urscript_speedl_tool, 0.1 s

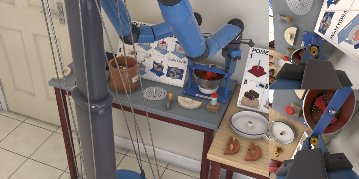R 436 923 1522, 0 100 0, -24 0 97, 29. L 261 923 1606, 0 100 0, 30 0 95, 29. Base. Camera 1087, -2 56 83, 100 3 0

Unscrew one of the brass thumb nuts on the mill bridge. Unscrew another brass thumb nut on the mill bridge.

speedl(in_tool([0.000, 0.000, 0.000, 0.00, 0.00, -1.07]), a=5) # right
rq_move(150) # right
speedl(in_tool([0.000, 0.000, 0.000, 0.00, 0.00, -1.02]), a=5) # left
rq_move(150) # left
set_base([0.000, 0.000, 0.00])
